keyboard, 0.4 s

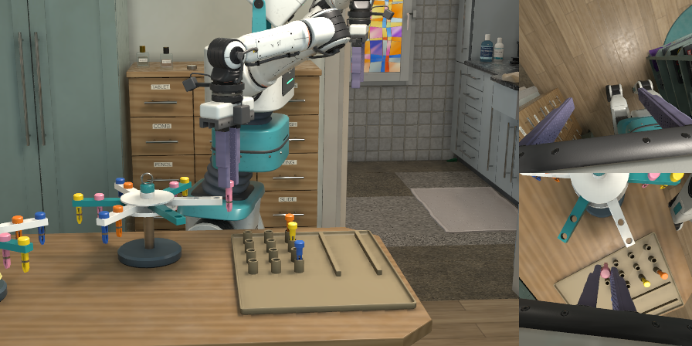R -65 427 1569, 0 100 -1, 54 0 84, 19. L 289 329 2317, 0 100 0, -20 0 -98, 128. Base. Camera 620, 0 25 97, 100 0 0

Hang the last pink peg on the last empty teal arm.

R> a95 r19 s17 e22 x19
